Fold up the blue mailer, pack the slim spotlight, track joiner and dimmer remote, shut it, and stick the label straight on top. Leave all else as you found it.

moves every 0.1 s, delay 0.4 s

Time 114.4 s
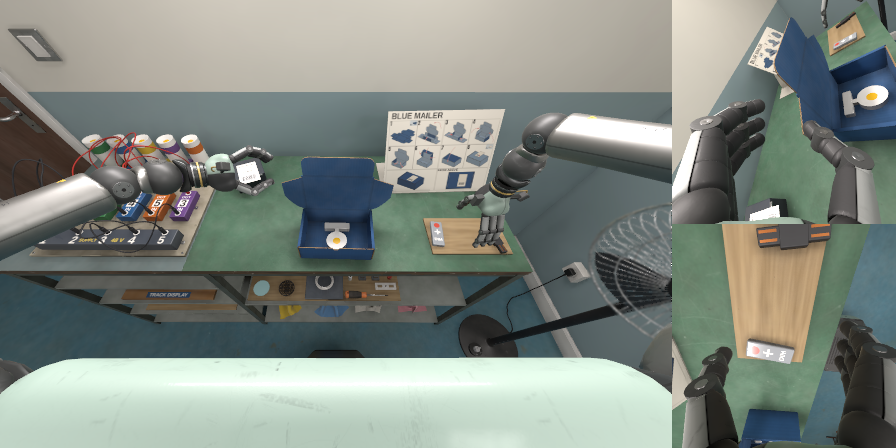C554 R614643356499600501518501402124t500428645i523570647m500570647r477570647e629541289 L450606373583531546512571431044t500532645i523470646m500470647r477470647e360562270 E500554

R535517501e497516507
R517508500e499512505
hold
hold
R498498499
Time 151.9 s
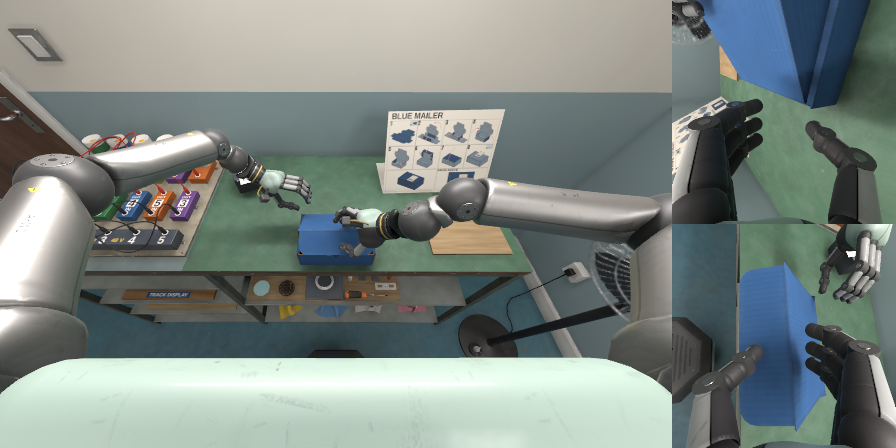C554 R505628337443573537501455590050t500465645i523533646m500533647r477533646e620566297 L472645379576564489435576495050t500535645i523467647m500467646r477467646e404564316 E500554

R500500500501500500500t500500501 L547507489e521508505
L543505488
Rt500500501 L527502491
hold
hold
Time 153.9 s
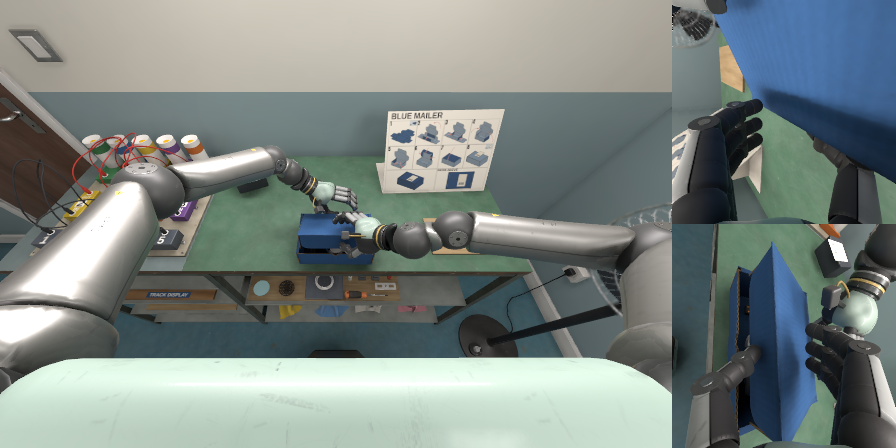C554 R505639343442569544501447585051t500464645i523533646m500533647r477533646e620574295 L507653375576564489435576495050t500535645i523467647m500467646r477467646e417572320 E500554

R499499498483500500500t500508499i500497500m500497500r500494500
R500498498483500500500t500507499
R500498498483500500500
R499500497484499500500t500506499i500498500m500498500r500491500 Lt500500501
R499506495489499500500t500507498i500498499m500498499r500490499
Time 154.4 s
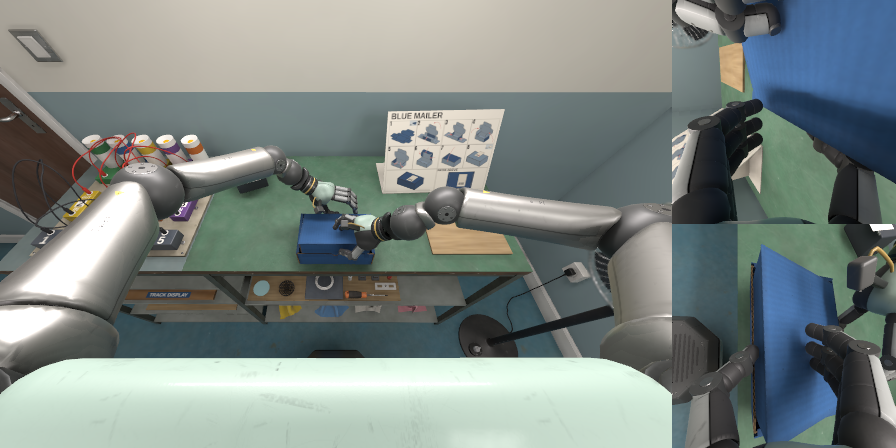C554 R505642341442578523501472596050t500463645i523532646m500532647r477539647e616572300 L507653375576564489435576495050t500535645i523467647m500467646r477467646e417572320 E500554

R499512493494500500500
R500514492t500497500i500504500m500504500r500494499e497504501
R500513493t500495501r500496500
R500509495i500504501
Rr500497501 Lt500500499
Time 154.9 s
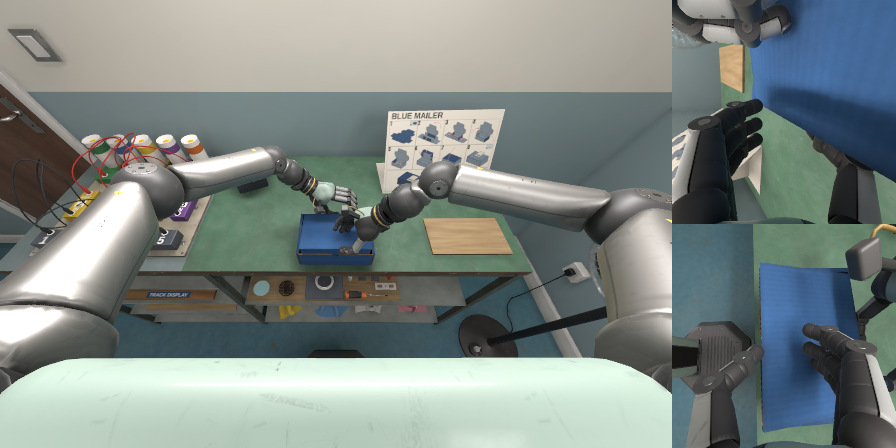C554 R505643340442581507500492600041t500470644i523529646m500529646r477537647e613571303 L507653374576564489435576495050t500534645i523467647m500467646r477467646e417572320 E500554

Rr500496501
hold
R501504497t500501500i500498500m500499500r500498501 L499498500
R505489500498499499500t500505500i500495500m500495500r500495501 L499496506
R509474503499498499500t500508500i500491500m500492500r500492501 L497493511500499500500t500499500i500502500m500501500r500502500
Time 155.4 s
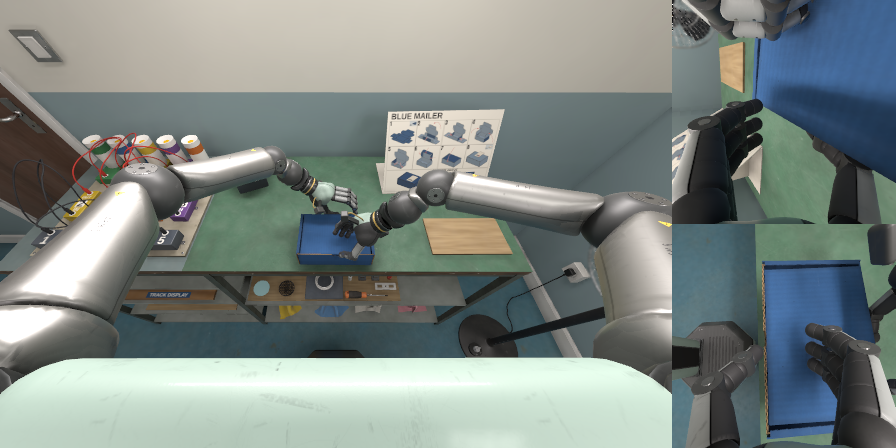C554 R505646339442581508501491600049t500466645i523533647m500533646r477535645e613572303 L507653375576564489435576495050t500535645i523467647m500467646r477467646e418572320 E500554

R510474506502493498500t500511500i500489500m500489500r500490500 L481487506502495500500t500495500i500505500m500505500r500505500
R509488504505487495500t500506500i500495500m500495500r500489500 L462482499503490500500t500491500i500509500m500508500r500508500
R507495505507484493500t500504500i500495500m500495500r500495500 L450480495503488500500t500489500i500505500m500511500r500510500
R506496505508484493500t500504500m500497500r500495500 L450480494503489500500t500495500i500505500m500505500r500505500
R509497506508485493500t500503500m500499500r500500499 L452481495504489500500t500495500i500505500m500505500r500505500
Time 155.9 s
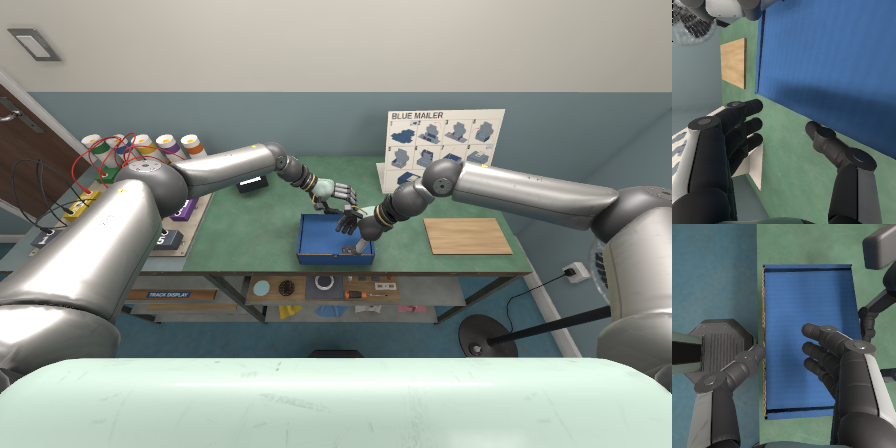C554 R508638341444583505493489599033t500474645i523524647m500524646r477527647e613567303 L501649377576565494435576493045t500533645i523470647m500469646r477470646e414570319 E500554

R511497507508485493500t500500501m500499500r500499500e492485509 L454481495504488500500i500503500m500501500r500501500e455490470
R511497507508484493500t500501500 L455482495503488500500t500489497i500506499m500505499r500505499
R510497506508484493500t500504499i500497499m500498500r500497500 L456484495503489500500t500499500i500501500m500501500r500501500
R511498506508485493500t500501500i500499500m500499500r500499500 L461488495502487500500t500494498i500504499m500503499r500504499
R511498505507485493500t500502500i500499500 L471492495502486500500t500503501i500499500m500500501r500499500
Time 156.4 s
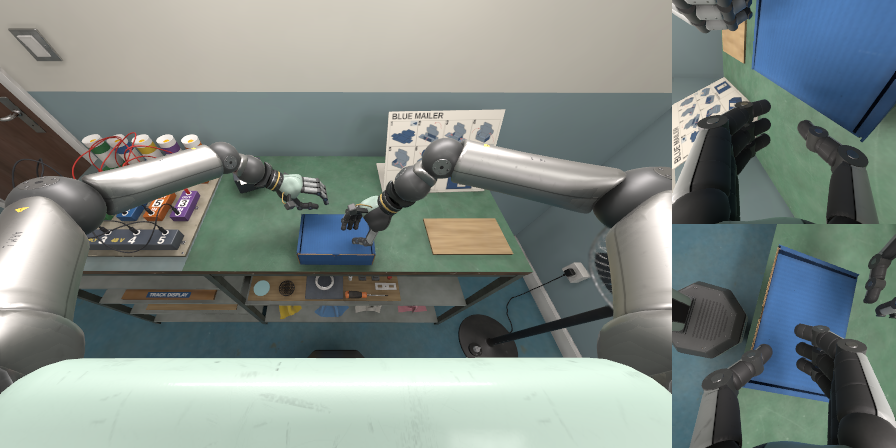C554 R514637345455589503462478590027t500477645i523520647m500521646r477522646e611560307 L476639376575565515438576483028t500524645i523478647m500478646r477478646e386567304 E500554

R512497505508484493500t500499500i500501500 L480496496502484500500
R512497505508485493500 L488498497501483500500m500499501
R512498505508485493500 L491498497501482500500r500499501
R512498505507485494500 L492497497501482499500
R512497505507485494500 L491498496501482499500
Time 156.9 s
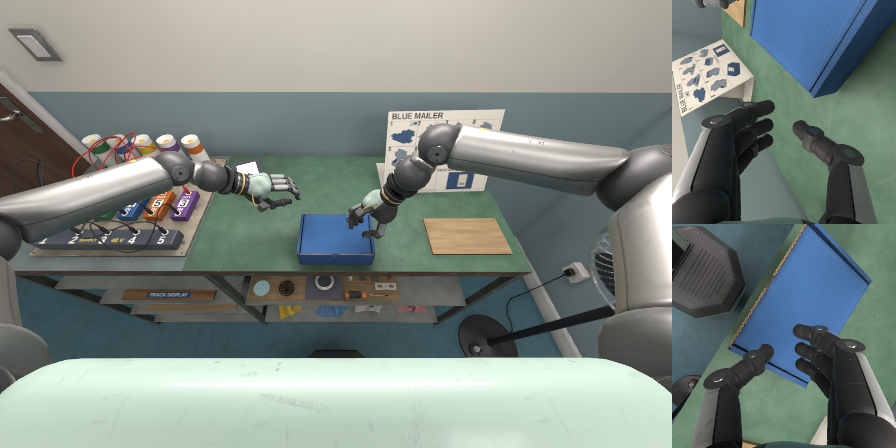C554 R520636348466594504435473571024t500479645i523519646m500520646r477520646e609554310 L459635374567564537444577470024t500521644i523479646m500479647r477479646e370565288 E500554

R512497505508484493500 L491498496501481500500
R511498504508485493500e497490502 L492498497502482500500
R510497505508485493500e497489502 L491499497502482499500e498499496
R510497505508484493500e497491502 L491499497501482499500e499499498
R509497505508484493500 L491498498501482500500
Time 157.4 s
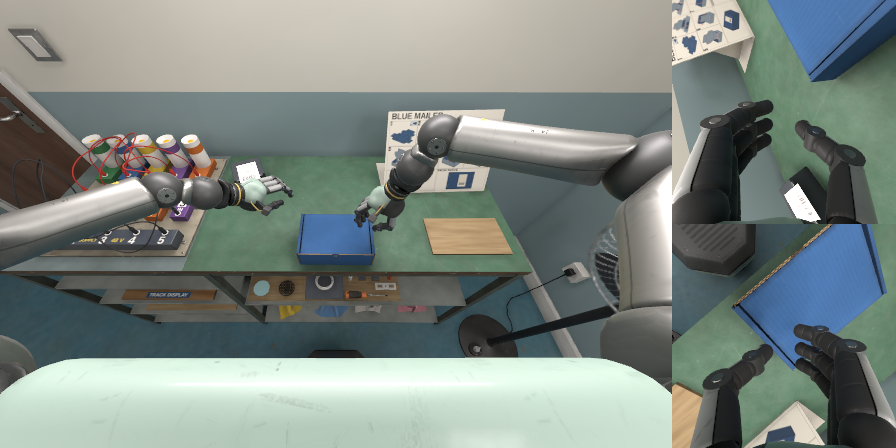C554 R527635352476597509414474545024t500478645i523520646m500520646r477520646e607550311 L453633373551563559458578454025t500522645i523479646m500479647r477479647e365566280 E500554

R509499505508485494500 L492500497501482500500
R509498505508485494500 L492499497501482500500
R509498505507485493500 L492500498501482500500
R507498505506484494500 L492500499501481499500
R506498505504483494500 L493500499501481499500
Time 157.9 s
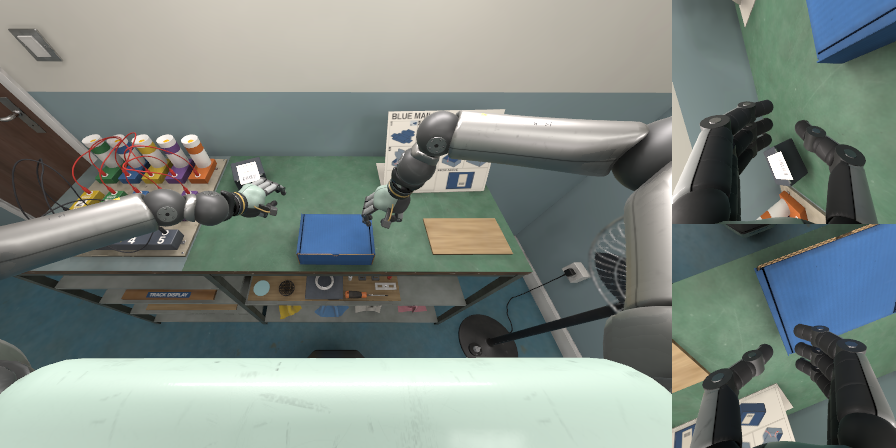C554 R531634355483597517403480517024t500478645i523520646m500520646r477520646e607545311 L448633373531561573474579445025t500522645i523479646m500479647r477479647e364567278 E500554

R506498505502483495500 L493500500501482500500
R505498505501482495500 L493500501501482500500
R505499505501482495500e496493502 L493501501501481500500
R504499505501483495500 L493501502501481500500
R503498505502483495500 L494501503502482500500
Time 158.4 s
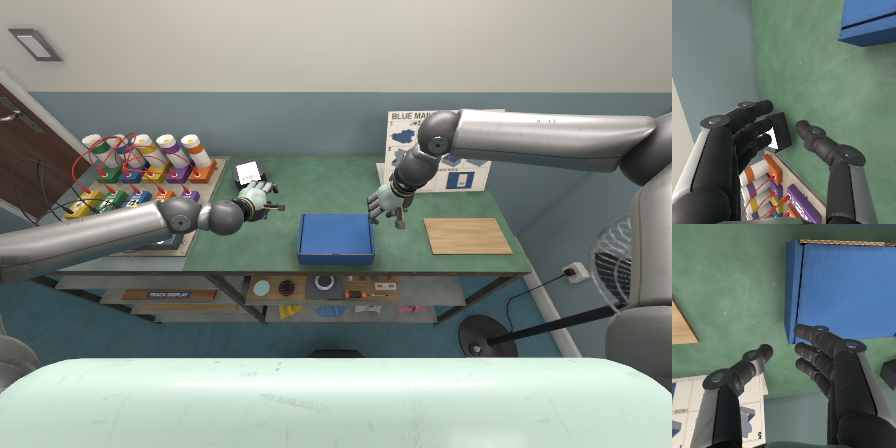C554 R535633358488597521402491485024t500478645i523520646m500520646r477520646e607543311 L443634373505560580495580440025t500522645i523479646m500479647r477479647e368571282 E500554

R502499505502482495500 L494500504502482500500
R502499505501482495500 L492502505501482500500e535553504
R502499505501482495500 L483509512500487500500e516518506
R502499504501482495500 L477514522500494500500
R501499504501483494500 L475516531500498500500
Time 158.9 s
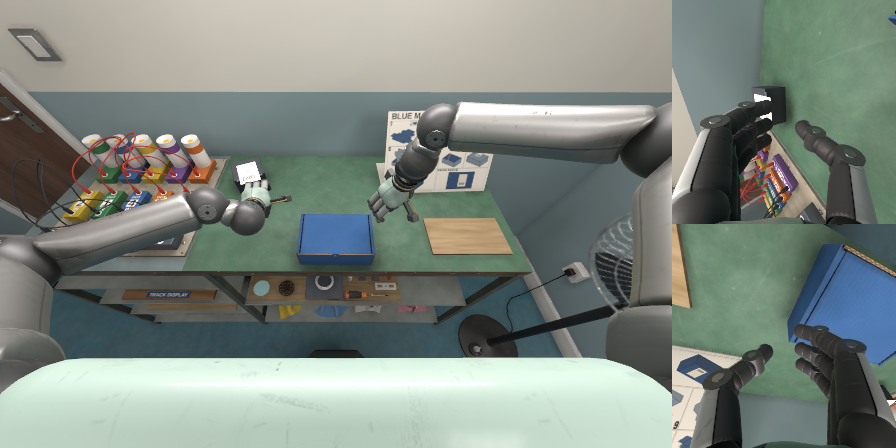C554 R537633361490598520412501453024t500478645i523520646m500520646r477520646e604540312 L439634374478558579515582444025t500522645i523479646m500479647r477479647e378586288 E500554

R500499504501483494500 L477519537
R500500504501482495500 L480521539
R501500504501482495500 L484519537
R501499503502482495500e492493503 L491511522
R501499503502483495500 L498503506
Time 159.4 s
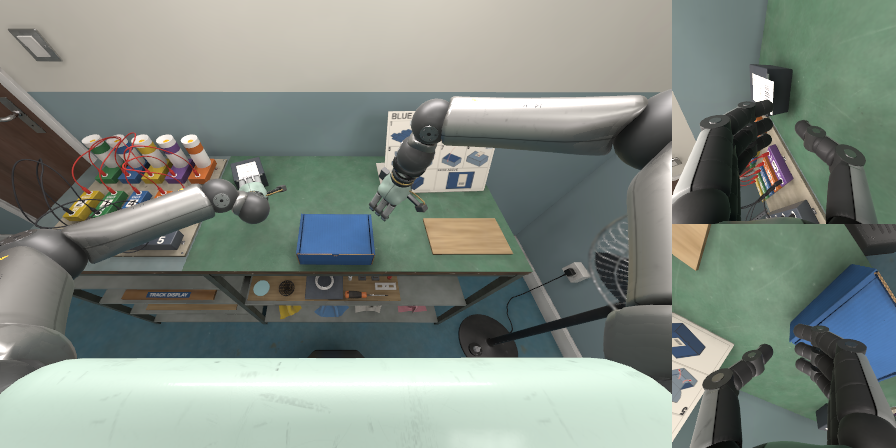C554 R538633365494598518435511424024t500478645i523520646m500520646r477520646e601538314 L426643390468557575522582447025t500522645i523479646m500479647r477479647e380580294 E500554

R500499502501483495500
R500500502501482495500
R500500503501482495500
R500500503501482495500
R500500502501482495500
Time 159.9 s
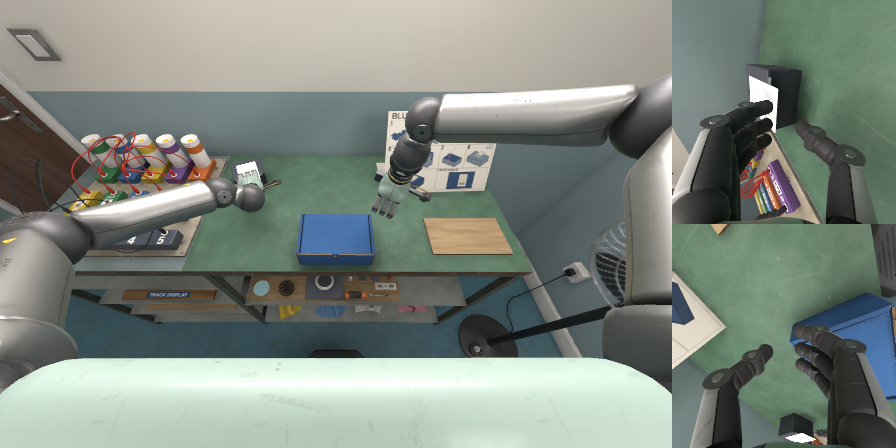C554 R538633367497598519465517408024t500478645i523520646m500520646r477520646e597535315 L422648398469557576522582447025t500522645i523479646m500479647r477479647e382577297 E500554

R500500502501484496500
R500500501501490497500
R501499499
hold
hold
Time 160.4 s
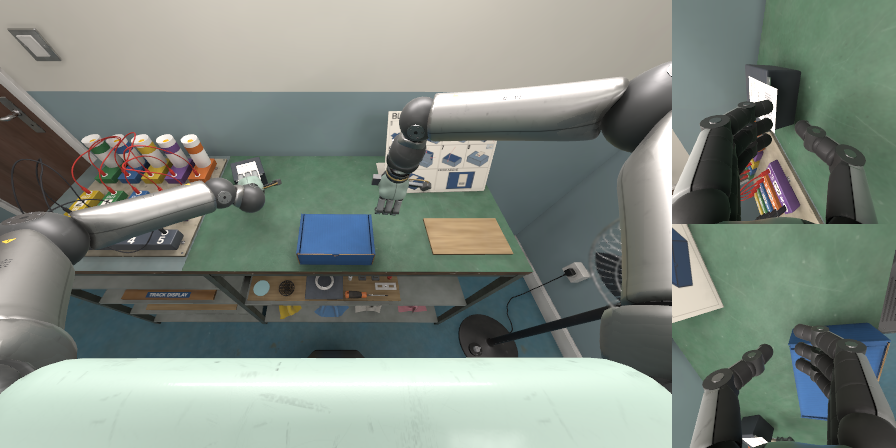C554 R538633369500598520496520402024t500478645i523520646m500520646r477520646e594533316 L422648398469557576522582447025t500522645i523479646m500479647r477479647e382577297 E500554

hold
hold
hold
R501499499
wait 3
L495502506500499500500
L490506514e508498508
L489508517
L489506518
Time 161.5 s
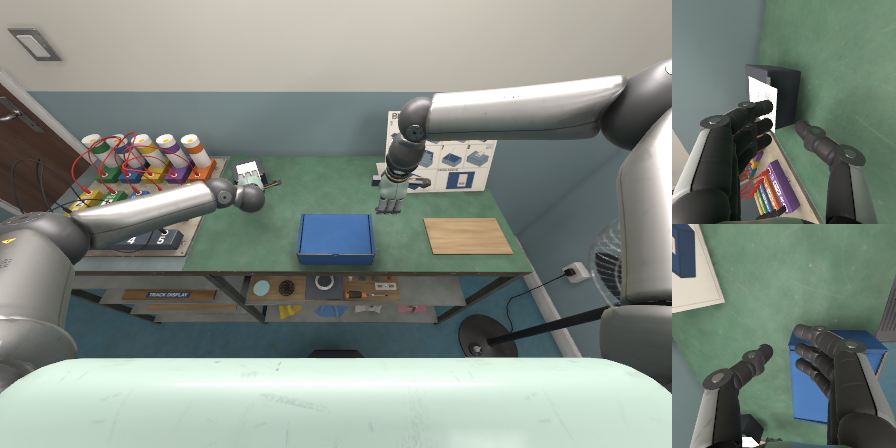C554 R538633369500598521499521402024t500478645i523520646m500520646r477520646e594533316 L422648398469557576522582447025t500522645i523479646m500479647r477479647e382577297 E500554

L490505517
L491501517
L495500510500499500500
hold
L501499499
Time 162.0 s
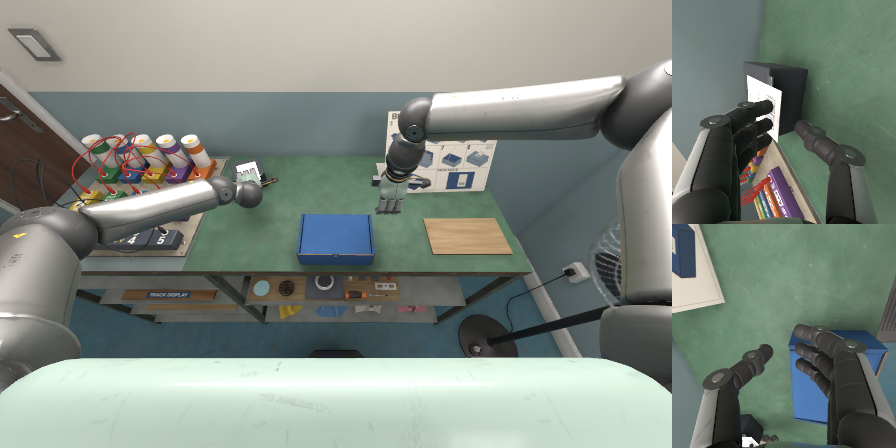C554 R538633369500598521499521402024t500478645i523520646m500520646r477520646e594533316 L417652407468557575522582447025t500522645i523479646m500479647r477479647e386577300 E500554

Lt500499501i500501501m500502500r500502500
Lt500496501i500504501m500506500r500506500
Li500505500
Lt500494500i500506500m500506500r500506500
Lt500494500i500506500m500506500r500506500
Lt500494500i500506500m500506500r500506500
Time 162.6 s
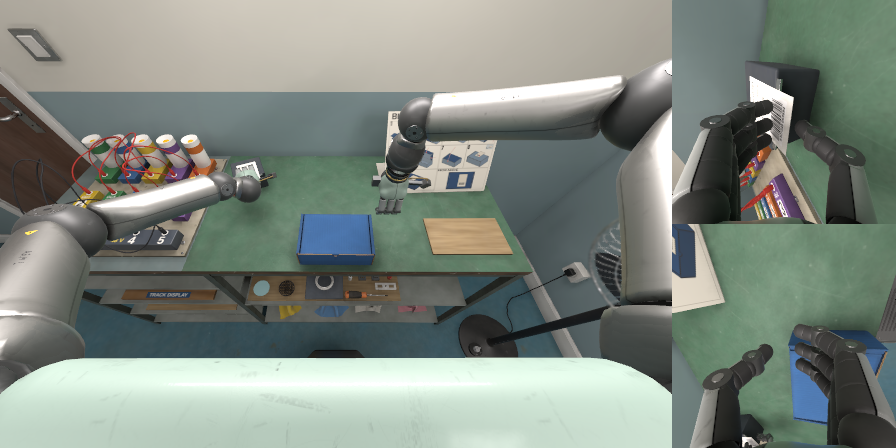C554 R538633369500598521499521402024t500478645i523520646m500520646r477520646e594533316 L415652410468558575523582447024t500522645i523479647m500480647r477479647e387578302 E500554

Lt500494500i500506500m500506500r500506500
Lt500494500i500506500m500501500r500506500
Lt500494499i500506499r500501499
Lt500494499i500502499m500500499
Lt500495498i500503498m500505498r500505498
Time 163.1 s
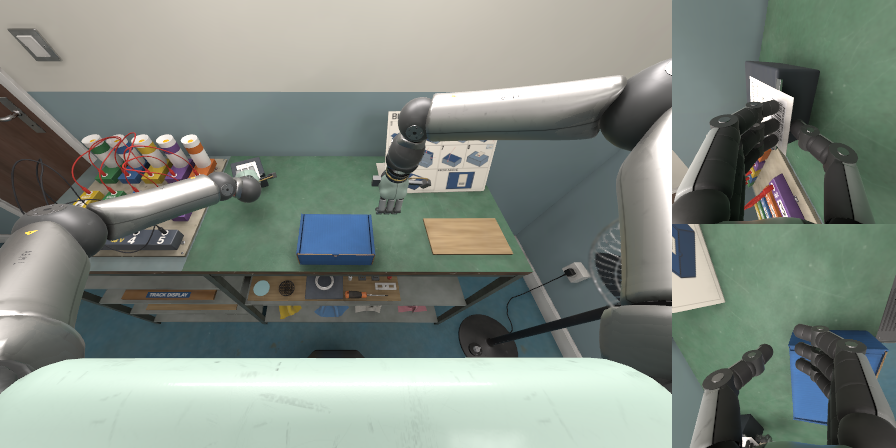C554 R538633369500598521499521402024t500478645i523520646m500520646r477520646e594533316 L415652410468557575523582447007t500514645i523488647m500489647r477488647e387578302 E500554

Lt500495497i500505498m500506498r500507498
Li500506498
Lt500496498
hold
Lt500495498
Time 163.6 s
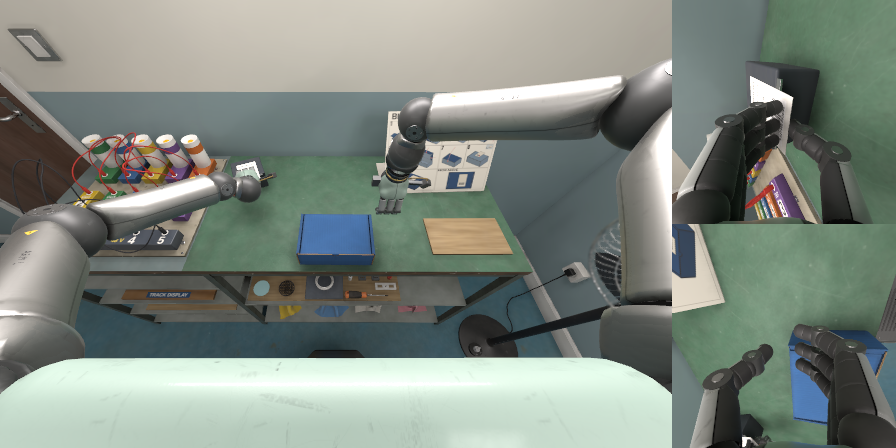C554 R538633369500598521499521402024t500478645i523520646m500520646r477520646e594533316 L415652410467557575523582447003t500510645i523489647m500489647r477489647e387578302 E500554

Lt500494497i500505498
Lt500493497m500505498r500506498
Lt500492497i500506498m500506498
Lr500507498
Lt500492496i500507497r500508497
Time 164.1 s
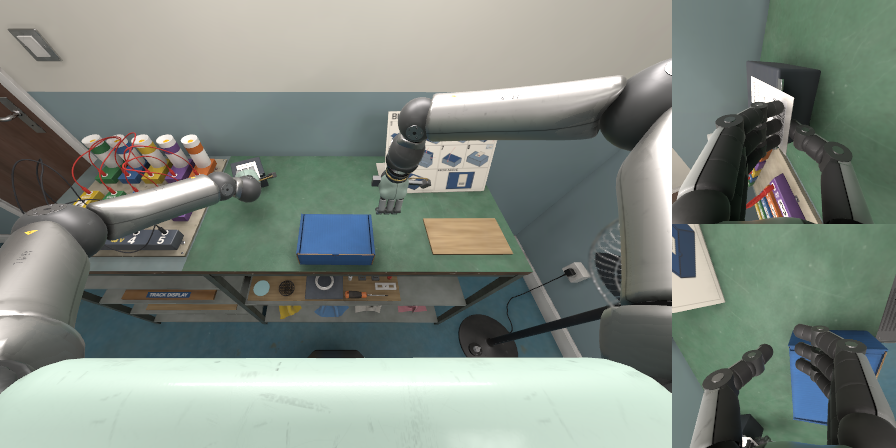C554 R538633369500598521499521402024t500478645i523520646m500520646r477520646e594533316 L415652410467557575523582448002t500510645i523491647m500490647r477490647e387578302 E500554

Lt500491496m500507497
Lt500490495i500508497m500508497
Lr500509497
Lt500489495i500509497m500508497
hold
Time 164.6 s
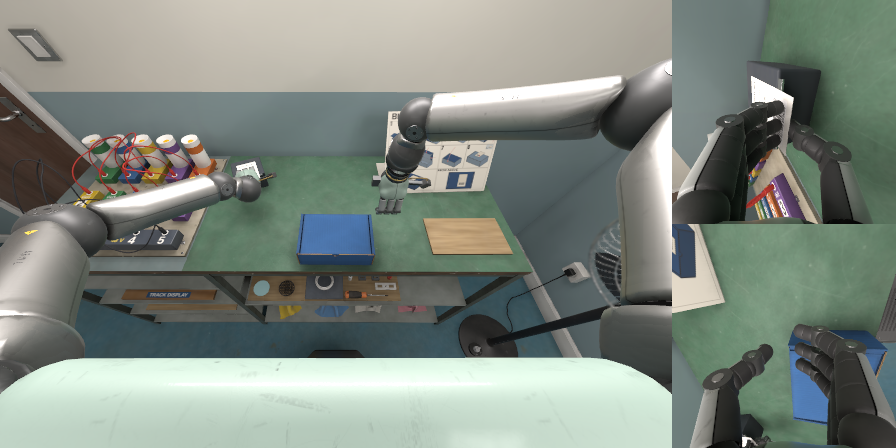C554 R538633369500598521499521402024t500478645i523520646m500520646r477520646e594533316 L415652410467557575523582448001t500509644i523491647m500490647r477490647e387578302 E500554

Lt500488494i500509496m500509497r500510496
L500499499500500500500
hold
hold
hold
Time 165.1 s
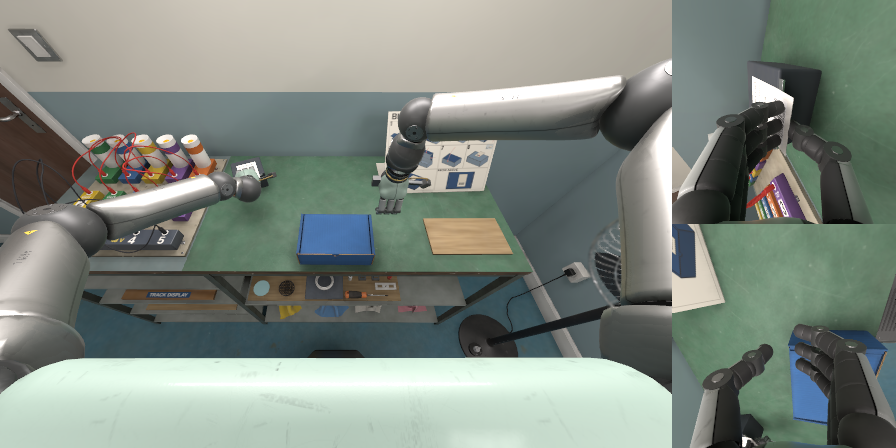C554 R538633369500598521499521402024t500478645i523520646m500520646r477520646e593533316 L415651410467557575523582448000t500508644i523492647m500491647r477491647e387578302 E500554

Lt500490495i500507497m500507497r500508497
Lt500496498i500503499m500503499r500503499
Lt500501500i500499500m500499500r500499500
hold
Lt500501500i500499500m500499500r500499500
Lt500501500i500499500m500499500r500499500
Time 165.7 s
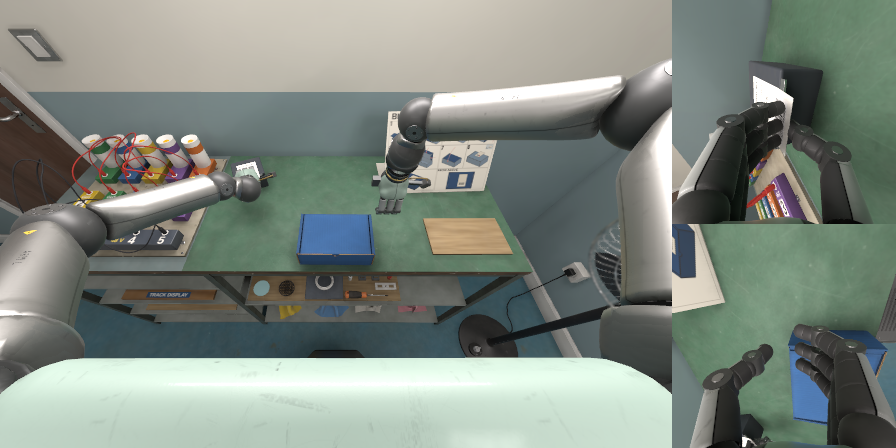C554 R538633369500598521499521402024t500478645i523520646m500520646r477520646e593533316 L415651410467557576523582448000t500508644i523492646m500491647r477491647e387577302 E500554

Lt500502500i500497500m500497500r500497500
Lt500506500i500494500m500494500r500494500
Lt500507500
Lt500508500i500497500m500497500r500497500
R501499498
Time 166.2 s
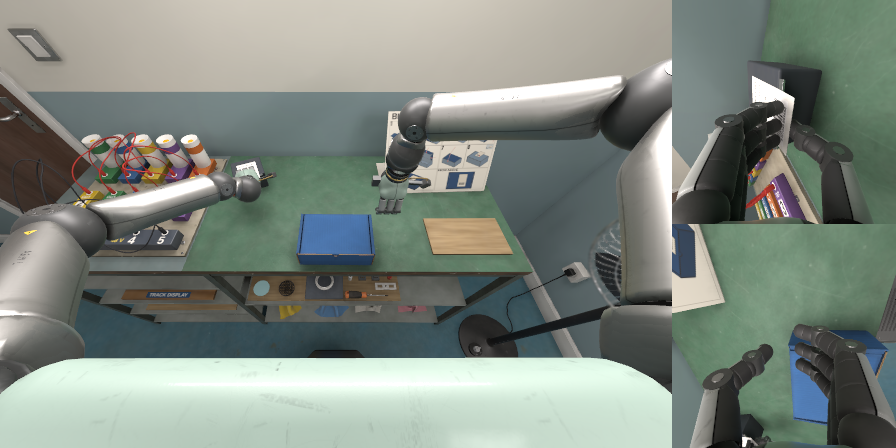C554 R538633369500598521499521402024t500478645i523520646m500520646r477520646e594533316 L415652410467557575523582448004t500511644i523489647m500489647r477488647e387578302 E500554

Lt500506501
Lt500506501
L501500498r500501500
L500501500t500504501i500501500m500501500r500502500
L499500502500501500500t500497501i500504500m500505500r500505500
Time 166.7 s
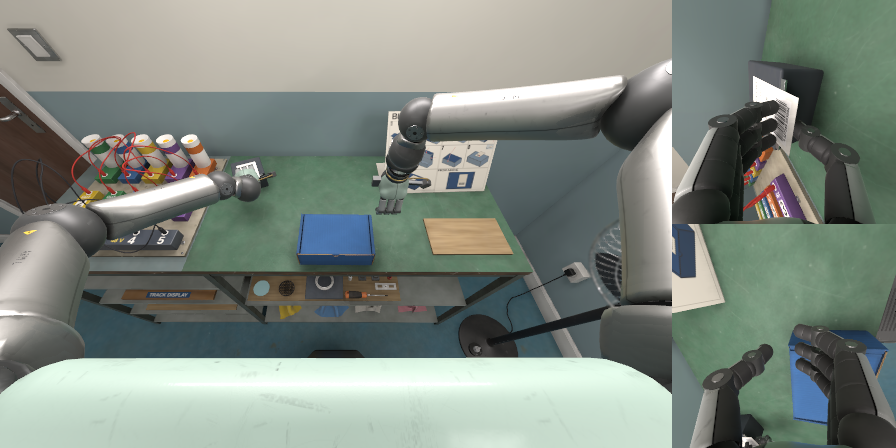C554 R538633369500598521499521402024t500478645i523520646m500520646r477520646e594533316 L415651411467557575523582448014t500516644i523485647m500485647r477484647e387577302 E500554

Lt500496500i500505500r500506500
Lt500495500i500505500m500506500r500506500
Lt500494500i500505500m500506500r500501500
Lt500495500i500505500m500506500r500500499
Lt500495500i500506500m500501499
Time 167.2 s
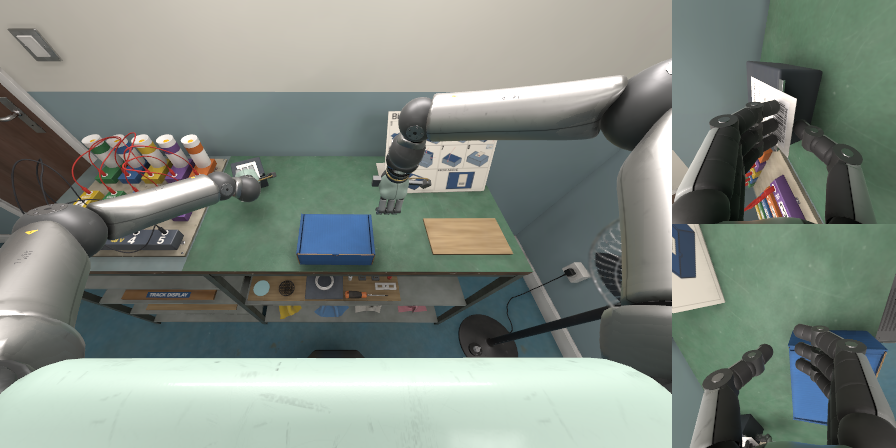C554 R538633369500598521499521402024t500478645i523520646m500520646r477520646e594533316 L415652411468557576522582447012t500518645i523488647m500488647r477488647e387578302 E500554

Lt500495500i500500499m500500499
Lt500494500i500500499
Lt500496499
Lt500495498i500508498m500506498r500503499
Lt500491495i500511496m500510496r500507498
